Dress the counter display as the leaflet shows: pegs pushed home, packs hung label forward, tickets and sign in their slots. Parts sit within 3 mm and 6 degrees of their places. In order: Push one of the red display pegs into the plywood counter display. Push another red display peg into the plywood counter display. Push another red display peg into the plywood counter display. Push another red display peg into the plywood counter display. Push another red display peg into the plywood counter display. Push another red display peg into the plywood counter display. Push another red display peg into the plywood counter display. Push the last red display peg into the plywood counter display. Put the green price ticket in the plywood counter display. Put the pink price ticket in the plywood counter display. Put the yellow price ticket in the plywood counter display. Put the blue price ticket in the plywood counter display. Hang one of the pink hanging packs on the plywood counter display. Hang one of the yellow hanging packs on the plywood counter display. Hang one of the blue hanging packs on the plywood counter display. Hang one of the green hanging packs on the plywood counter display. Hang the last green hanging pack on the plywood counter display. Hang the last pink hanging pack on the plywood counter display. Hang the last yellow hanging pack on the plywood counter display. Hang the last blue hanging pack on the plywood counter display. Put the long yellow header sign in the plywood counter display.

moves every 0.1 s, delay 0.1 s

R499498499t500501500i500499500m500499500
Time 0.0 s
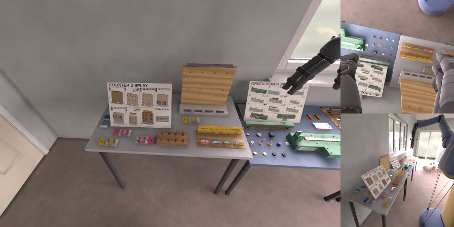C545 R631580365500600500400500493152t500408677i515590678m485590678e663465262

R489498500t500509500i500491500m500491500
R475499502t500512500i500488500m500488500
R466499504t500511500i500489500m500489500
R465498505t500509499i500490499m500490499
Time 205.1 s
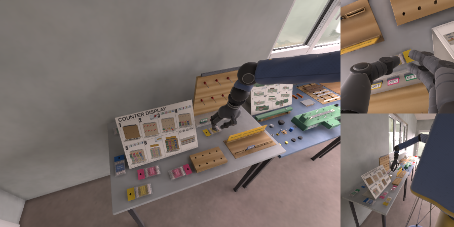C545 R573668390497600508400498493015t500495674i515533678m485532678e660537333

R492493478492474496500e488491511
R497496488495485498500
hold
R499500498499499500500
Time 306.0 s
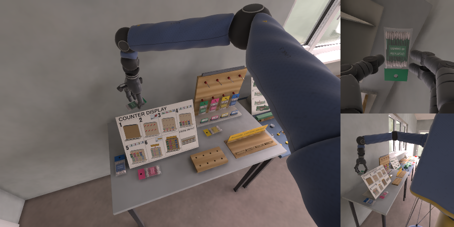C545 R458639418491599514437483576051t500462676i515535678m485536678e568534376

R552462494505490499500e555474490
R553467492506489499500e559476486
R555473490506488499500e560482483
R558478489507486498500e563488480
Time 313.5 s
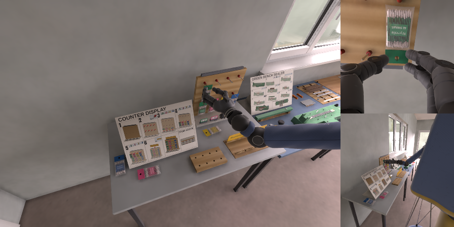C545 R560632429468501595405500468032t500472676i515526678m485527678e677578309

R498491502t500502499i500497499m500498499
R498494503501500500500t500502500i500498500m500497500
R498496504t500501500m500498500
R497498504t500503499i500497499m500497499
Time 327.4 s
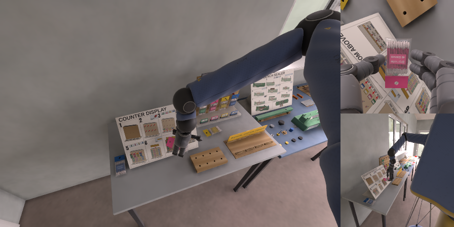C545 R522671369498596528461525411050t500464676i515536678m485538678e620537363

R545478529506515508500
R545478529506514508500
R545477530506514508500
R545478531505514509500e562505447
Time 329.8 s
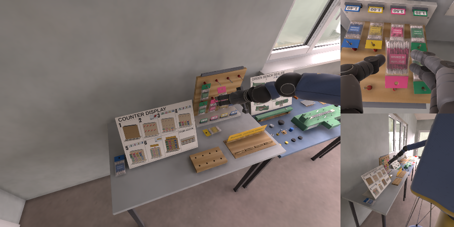C545 R582645425474562574405498468050t500464676i515536678m485538678e686556294

R495500509518500507500
R495500510514500505500
R495500511510500504500
R496500511507500503500
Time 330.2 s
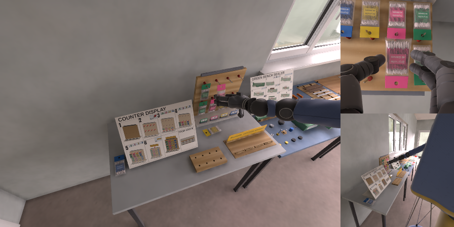C545 R580645430470542586405497468050t500464676i515536678m485538678e686561295

R496500511507499502500
R497501510509500503500
R498502509511500504500
R498503508512500504500
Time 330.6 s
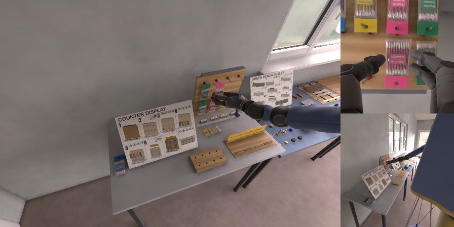C545 R579645435468531590406497467050t500464676i515536678m485538678e684565299

R499503507511500503500
R499502504509500502500
R497501501507501502500e493509511
R496500500505501502500
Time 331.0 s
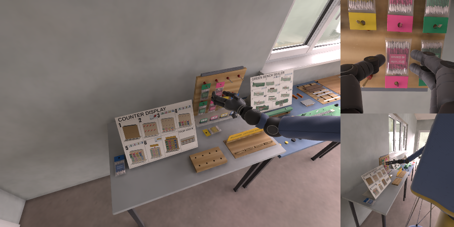C545 R579646438466516593406498466050t500464676i515536678m485538678e681571304

R497500500503500501500
R498500499
R499498499501500500500
hold
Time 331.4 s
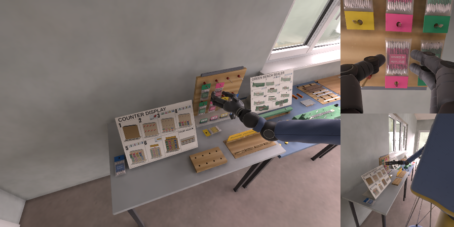C545 R578647438466513593406498466050t500464676i515536678m485538678e680572305

Rt500507499i500492499m500497500
Rt500503500i500496500m500499500
Rt500499500i500501500m500501500
Rt500498500i500502500m500502500
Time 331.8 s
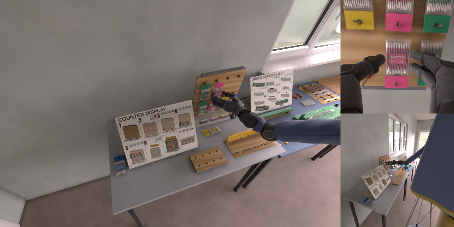C545 R578647438466512593406498466052t500463677i515537679m485538678e680573306

Rt500497500i500503500m500503500
Rt500496500i500504500m500504500
Rt500495500i500504500m500504500
Rm500502500
hold
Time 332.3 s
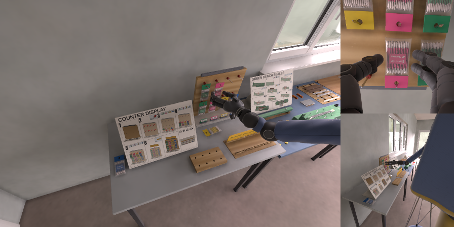C545 R578647438466512593406498466061t500458677i515541679m485542678e680573306

hold
Rt500499500
R499498496
R500498494
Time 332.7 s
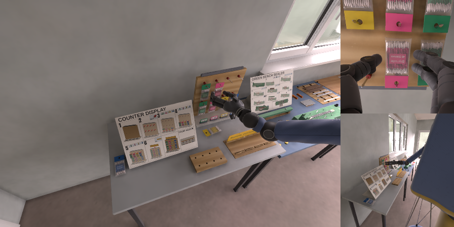C545 R578647438466512593406498466063t500457676i515542679m485543678e680573305

R500498495
hold
R499499499
hold
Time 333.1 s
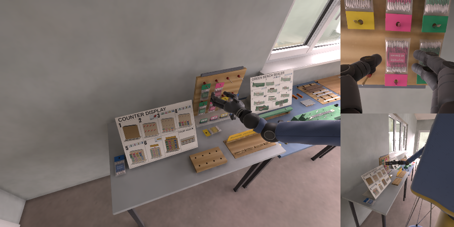C545 R579647437466512593406498466064t500456676i515542679m485543678e680573305

Rt500502500i500498499m500499500
R500496496t500510500i500489499m500490500
R501492492501500500500t500512500i500488499m500488500
R501487493502500500500t500512500i500488500m500488500
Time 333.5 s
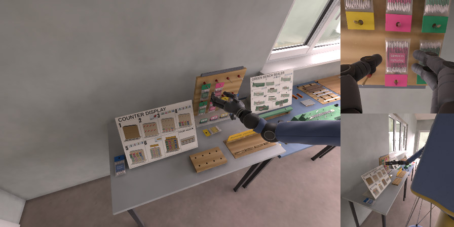C545 R579646436466512593406498466054t500461677i515537678m485538678e681572303

R500483496503500501500t500512500i500489500m500488500
R499482499504501501500t500502500i500499500m500499500
R499482499504501500500t500501500i500500501m500500501
R499482499504500500500t500501500i500501500m500500501
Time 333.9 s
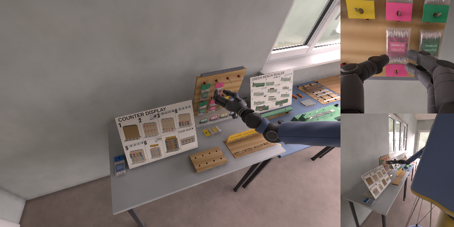C545 R579640435467508594406499467033t500472677i515527678m485528678e682572301

R499481499504500501500t500505499i500497499m500496499
R498482499504500501500t500504500i500495500m500495500e500497501
R498483499504500500500i500498499m500497499
R498486501503500500500t500500501i500500501m500499500
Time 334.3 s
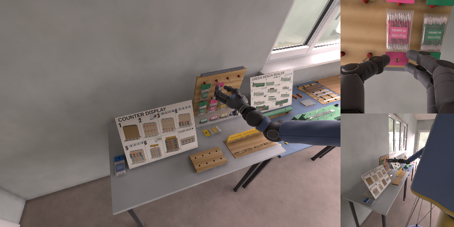C545 R579633435467503594406500467028t500475676i515526678m485526678e683570301

R497490503t500501500i500499500m500499500
R497495504t500504499i500497500m500497500
R497498504t500501500i500500501m500501500
R497499504t500499500i500499500m500499500
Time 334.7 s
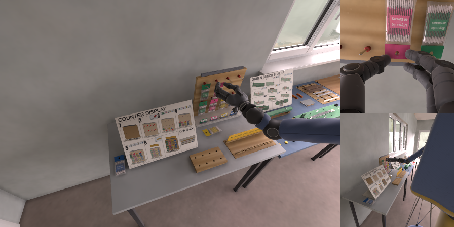C545 R579630437467501594406501467025t500477676i515524678m485524678e682570302

R497498504
R498498504
R498498504i500499500
R498498503
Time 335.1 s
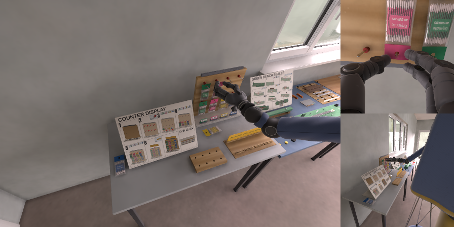C545 R578630439467501594406501467026t500475677i515524678m485524678e681571304

R498498502
hold
hold
R499499497
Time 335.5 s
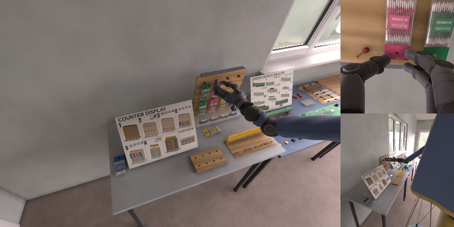C545 R577629440467501594406501467026t500475677i515523678m485524678e681571304

R500499495
hold
hold
R499498499
